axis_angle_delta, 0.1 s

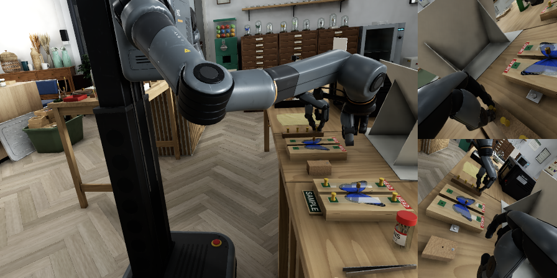R 580 -149 95, 1 0 -100, 34 94 0, 16, tips 17 24 108, 26 69 109, 6 43 74, -13 40 66. L 570 156 37, 7 -5 -100, -91 40 -8, 0, tips 17 -37 123, 24 -55 125, 6 -44 70, -13 -41 62. Base. Camera 323 -887 395, -16 92 -35, 99 13 -8

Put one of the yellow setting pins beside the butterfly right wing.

right position: 0.0 0.0 0.0; gripper: 1.7; thumb: 0.0 0.0 0.0; index: 0.0 0.0 0.0; middle: 0.0 0.0 0.0; ring: 0.0 0.0 0.0
left position: 0.0 0.0 0.8; thumb: 0.1 -0.2 0.0; index: 0.0 0.4 -0.1; middle: 0.0 0.0 0.0; ring: 0.0 0.0 0.0
base: 0.0 0.0 0.0
